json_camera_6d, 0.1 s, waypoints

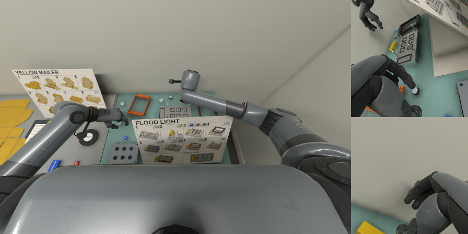R 82 -194 704, 6 32 95, 25 -92 29, 39, tips 17 19 123, 26 74 124, 6 75 124, -13 41 67. L -282 40 604, 0 47 88, -87 43 -24, 18, tips 17 -22 124, 26 -71 125, 6 -44 75, -13 -40 67. Base. Head 0 62. Camera 688, 0 -47 -88
{"right": {"position": [0.082, -0.194, 0.704], "rotation": [-0.968, -0.216, 0.129, 0.245, -0.924, 0.295], "gripper": 0.039, "thumb": [0.017, 0.019, 0.123], "index": [0.026, 0.074, 0.124], "middle": [0.006, 0.075, 0.124], "ring": [-0.013, 0.041, 0.067]}, "left": {"position": [-0.282, 0.040, 0.604], "rotation": [0.493, 0.767, -0.412, -0.870, 0.433, -0.235], "gripper": 0.018, "thumb": [0.017, -0.022, 0.124], "index": [0.026, -0.071, 0.125], "middle": [0.006, -0.044, 0.075], "ring": [-0.013, -0.040, 0.067]}, "base": [0.000, 0.000, 0.000], "head": [-0.001, 1.080]}

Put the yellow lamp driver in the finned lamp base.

{"right": {"position": [0.082, -0.190, 0.709], "rotation": [-0.968, -0.217, 0.126, 0.245, -0.925, 0.291], "gripper": 0.039, "thumb": [0.017, 0.019, 0.123], "index": [0.026, 0.075, 0.125], "middle": [0.006, 0.075, 0.124], "ring": [-0.013, 0.041, 0.067]}, "left": {"position": [-0.282, 0.044, 0.610], "rotation": [0.504, 0.763, -0.405, -0.864, 0.442, -0.243], "gripper": 0.018, "thumb": [0.017, -0.022, 0.124], "index": [0.026, -0.071, 0.125], "middle": [0.006, -0.044, 0.075], "ring": [-0.013, -0.040, 0.067]}, "base": [0.000, 0.000, -0.001], "head": [-0.002, 1.079]}
